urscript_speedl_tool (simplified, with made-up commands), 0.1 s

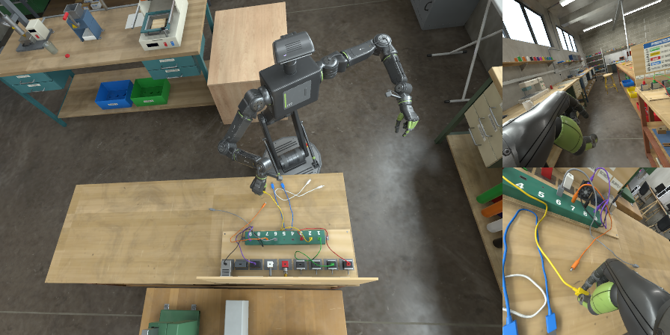R -146 1440 555, 8 98 17, -54 18 -82, 0, tips 15 37 124, 16 57 125, 7 45 62, -10 43 56, -22 42 51. L 589 1263 768, -25 78 -57, -36 47 81, 20, tips 15 -22 124, 15 -71 126, 7 -43 74, -10 -40 66, -21 -39 60. Base. Camera 1492, -13 89 44, 99 15 0

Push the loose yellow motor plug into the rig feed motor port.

right: speedl(in_tool([-0.023, 0.016, 0.006, 0.53, 0.12, 0.57]), a=5)
right: rq_move(255)
right: set_thumb([0.000, 0.000, 0.000])
right: set_index([0.000, 0.000, 0.000])
right: set_middle([0.000, 0.000, 0.000])
right: set_ring([0.000, 0.000, 0.000])
right: set_little([0.000, 0.000, 0.000])
left: speedl(in_tool([0.000, 0.000, 0.000, 0.00, 0.00, 0.00]), a=5)
left: rq_move(201)
left: set_thumb([0.000, 0.000, 0.000])
left: set_index([0.000, 0.000, 0.000])
left: set_middle([0.000, 0.000, 0.000])
left: set_ring([0.000, 0.000, 0.000])
left: set_little([0.000, 0.000, 0.000])
set_base([0.000, 0.000, 0.00])
